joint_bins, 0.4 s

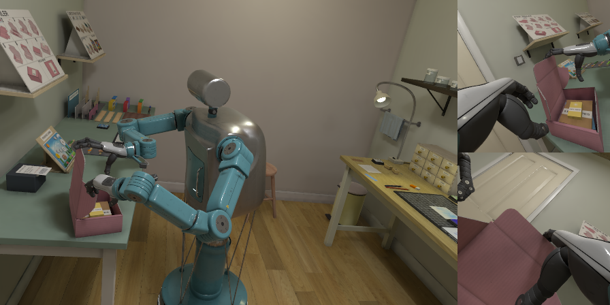R joints 88 10 -87 111 -9 -98 85, 581 33 1010, 74 2 -67, 67 2 74, 96, tips 16 -36 106, 21 131 105, 4 130 108. L joints 53 44 -8 91 94 -79 -16, 564 258 996, 2 -53 -85, -71 59 -38, 46, tips 15 -16 124, 21 -77 125, 4 -78 125. Torso joints 219. Base. Camera 721 1292 1570, -46 -82 -34, -89 43 16

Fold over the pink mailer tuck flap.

116 127 116 140 111 114 133 255 128 128 128 127 127 129 128 128 128 129 128 128 127 128 128 128 121 128 128 128 128 128 128 128 128 128 128 128 128 128
